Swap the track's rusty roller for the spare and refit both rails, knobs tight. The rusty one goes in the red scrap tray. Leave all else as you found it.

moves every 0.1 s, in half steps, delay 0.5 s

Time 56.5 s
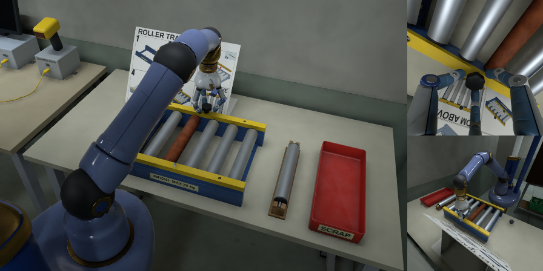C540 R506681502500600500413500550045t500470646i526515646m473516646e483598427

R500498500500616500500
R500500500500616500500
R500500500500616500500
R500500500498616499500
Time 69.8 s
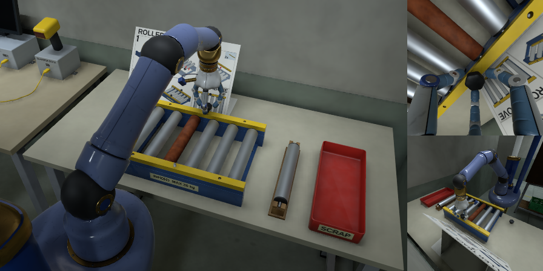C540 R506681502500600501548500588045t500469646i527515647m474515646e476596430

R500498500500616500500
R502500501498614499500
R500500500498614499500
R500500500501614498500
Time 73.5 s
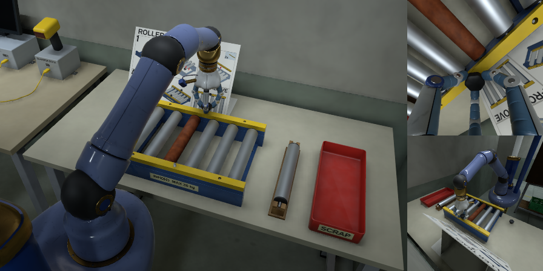C540 R506681502500600500479500598029t500477646i519511646m480511646e479597429

R500496500500384500500
R500494500500384500500
R500494500502386501500t500515493m519490490
R499494502502386501500
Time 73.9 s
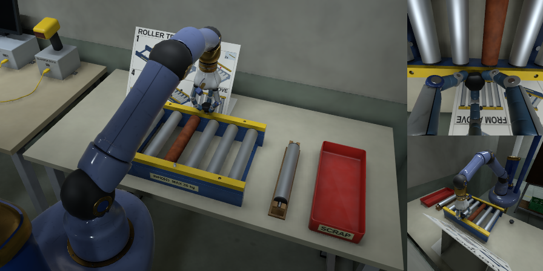C540 R506681502500600500414500551029t500477646i520511646m480511646e483598427

R499492502502402501500
R499492502500428500500
R500492500500458500500
hold
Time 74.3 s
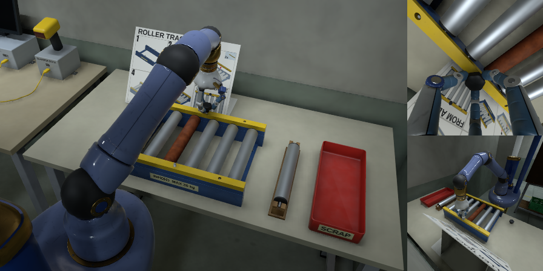C540 R506681502500600500402500480030t500477646i520511646m480512646e487600425

hold
R500500500500500500500
hold
hold
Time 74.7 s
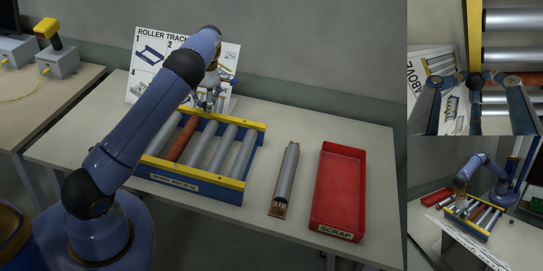C540 R506679502500600500428500431029t500477646i520510646m481512646e489602425

R498480499503502499500e501492490
R492460497508504496500
R468446495520508492500
R439450492532514488500i479489488
R413464489542518489500
R401482488542520493500
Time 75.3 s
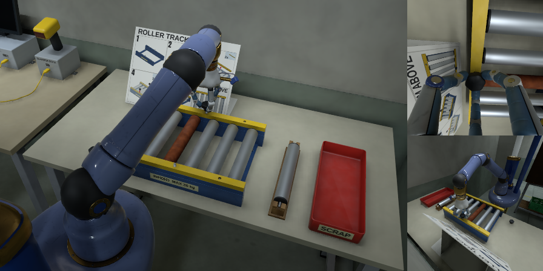C540 R506679502500600500428500431029t500477646i520510647m481512646e490601424

R393492487538520500500
R388498487532520506500
R388500487523520514500
R391500491513518519500
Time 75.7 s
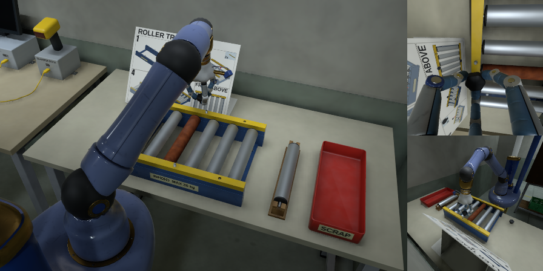C540 R497670502508598517423517438029t500477646i520510646m481512646e482585412

R393502491504518520500
R391506493501518522500
R391514491497518522500
R395522492491518520500i480490489m518488490
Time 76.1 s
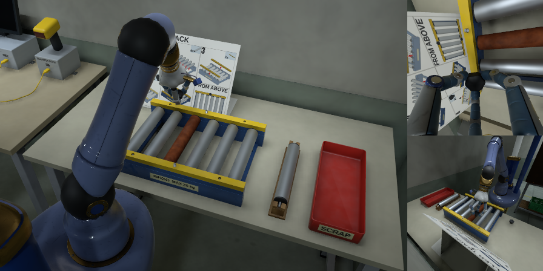C540 R472668500511590541414529458029t500477646i520510646m481512646e466573403

R399536493482518517500
R406550498472518514500
R418568498465518511500
R435582499464516507500
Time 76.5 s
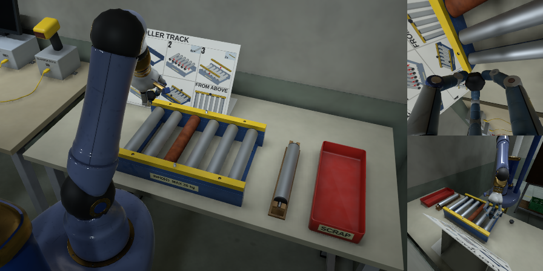C540 R452669498504590543407519470029t500477646i520510646m481512646e458571403

R454586499468514502500
R470584500471512499500
R485574499477508499500
R494560500484506499500
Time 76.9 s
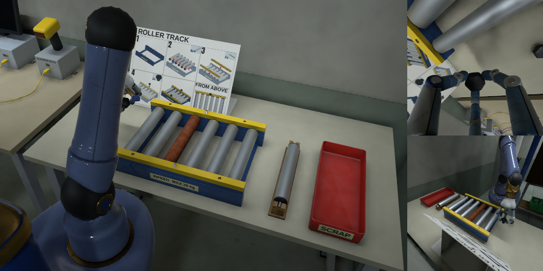C540 R431678497499596528402504481029t500477646i519511646m480512646e456577417

R500542500
R500528500
R500514500
R500504500
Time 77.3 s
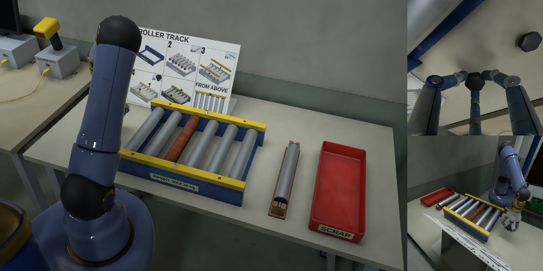C540 R422696496499600505400500491029t500477646i519511646m480512646e454590434

hold
hold
R500500500t500508497i490495496m510494496
Rt500499500i499500500m501500500
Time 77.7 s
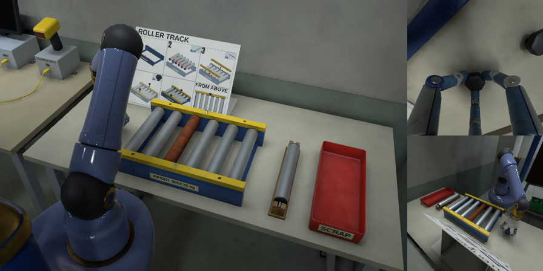C540 R422704496500600500400500493029t500477646i519511646m480511646e453594438

R500500500i501500500m499500500
Rt500499500i501501500m499501500
Rt500498500i501501500m498501500
Rt500498500i502501500m498501500
Rt500493500i507504500m494503500
Rt500494500i506504500m495503500
R500498500t500496500
R500482500
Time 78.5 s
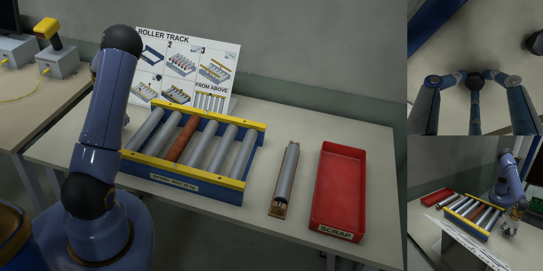C540 R422704496500600501400500493035t500474646i522512646m478513646e453594438

R502462501500502500500t500499500i502501500m498501500
R507434498508512503500t500498500i502501500m498501500e509462461
R513410498521526505500e507436430
R532402498533540507500i501501500
R554406502537550508500
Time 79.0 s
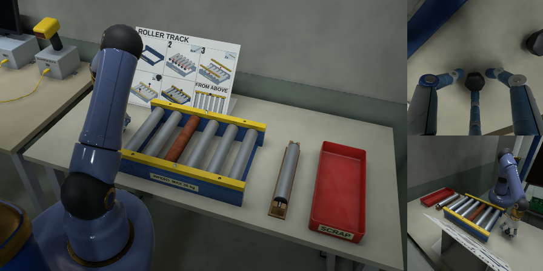C540 R422703496500600500400500493047t500468646i527515647m473515646e453593437

R577424505536556512500
R593442506535560514500
R603460507529564514500
R609472507520566515500
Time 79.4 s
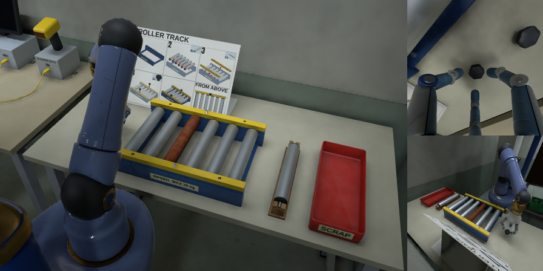C540 R425686496498599515401497510051t500466646i529517647m471517646e454581424

R613486511511566516500
R613494511505564516500
R613498511502566518500
R613498511500566519500
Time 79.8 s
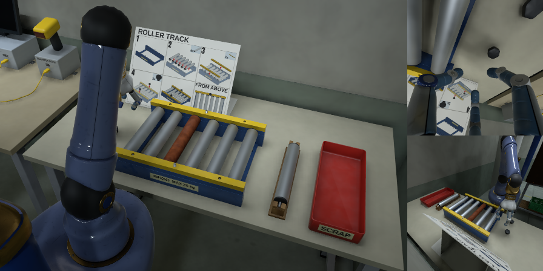C540 R441674498500593537411483543052t500466646i530517647m471517646e453571406

R614500513493566521500
R616500514484566522500
R611504514473566523500
R607508515464564524500
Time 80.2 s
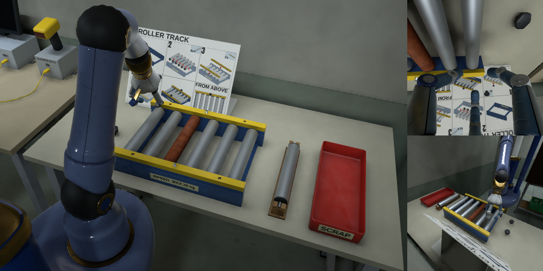C540 R467671500509590542449468580052t500466646i530517647m471517646e456571406

R588520513464554524500
R568532510468544519500
R540536505477530511500
R518534504485516506500
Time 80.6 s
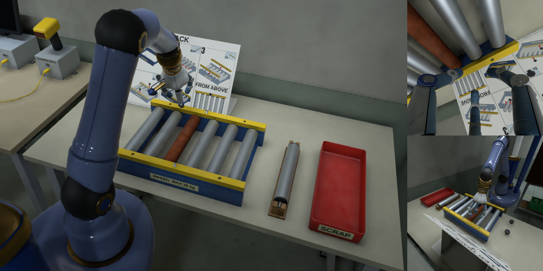C540 R488671502511595530490470595052t500466646i530517647m471517646e464578415

R504522501
R501508498500502500500
hold
R500498500
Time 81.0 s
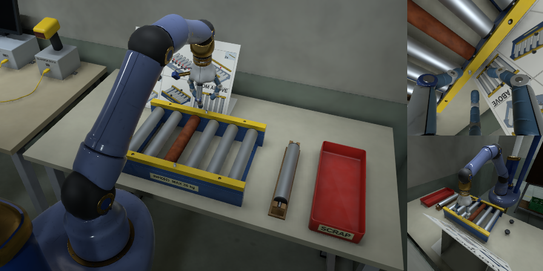C540 R505675504501600504529496596052t500466646i530517647m471517646e474594430

hold
hold
hold
R502512501
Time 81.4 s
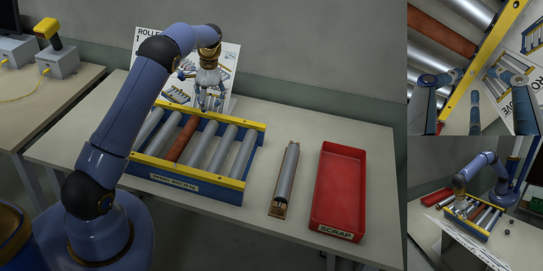C540 R506679504500600500534500594052t500466646i530517647m471517646e475597432

R504526501
R504534501
R502534501t500502500i498499500m502499500
R500530500t500508500i493496500m507496500
R500522500t500511500i490494500m510494500
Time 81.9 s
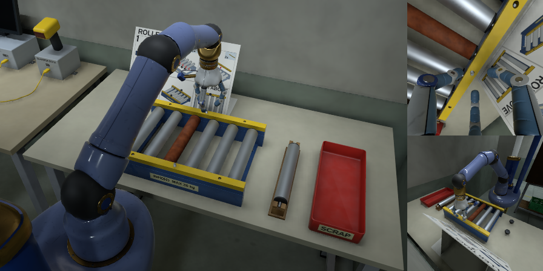C540 R506679504500600501534500594052t500466646i530517647m471517646e475597432

R500510500t500511500i490494500m510494500
Rt500503500i497499500m502499500
R500500500t500503498i495497497m504498497
Rt500512493i486492491m514492491
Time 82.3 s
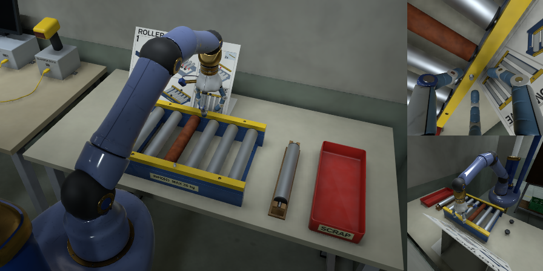C540 R507687504500600500534500594047t500468646i528516647m473516646e476600433

Rt500520490i477486485m523486485
Rt500520490i480487487m520487488
Rt500523490i487487492m513487492
Rt500524489i495487496m506487496
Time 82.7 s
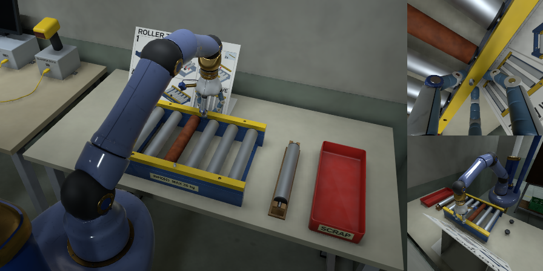C540 R507688504500600500534500594033t500474647i520512646m480512646e476600434

Rm504487496
Rt500523489i496486495m504485495
R500490500
R500472500i497484494m504484494
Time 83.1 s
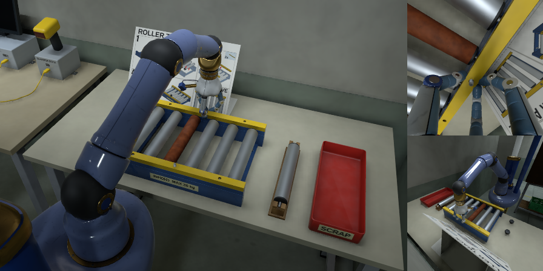C540 R507688504500600500534500594016t500475645i507510640m493510640e476600434

R491454501500504500500
R475440500500510500500i498484495m502484495
R443446500498518499500
R410464499498530499500
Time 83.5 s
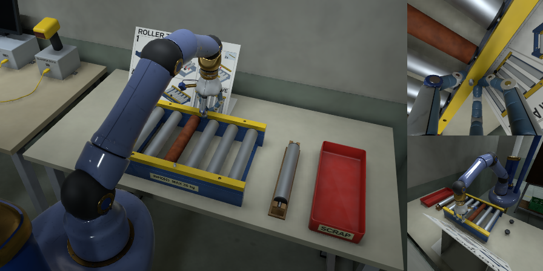C540 R507688504500600500534500594016t500475646i507510641m493510641e476600433

R391484499500538500500t500524488i499484495m501483495e449462487
R385494497500542500500t500523489i488489490m511489490
R385498497498542499500
R385498497497542501500
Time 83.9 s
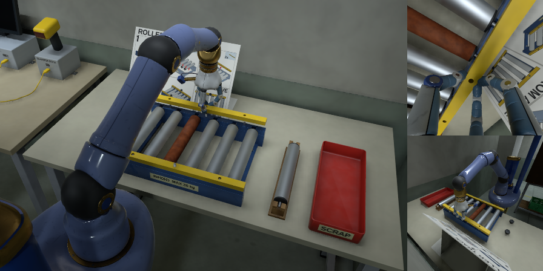C540 R503679504500600501538499592016t500475646i507509641m493509642e472594431

R385498497499542502500
R385498497500540500500
R384498499500540500500
R384498499500540500500
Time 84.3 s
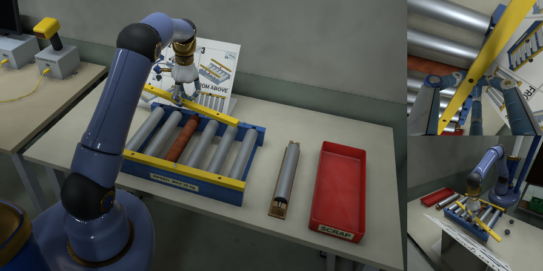C540 R481676504501600501562499579016t500475646i507509641m493509641e460587429

R385498497500542500500
R385498497500542500500t500522490i490487491m510487491
R384498499499542502500
R384498499499542502500
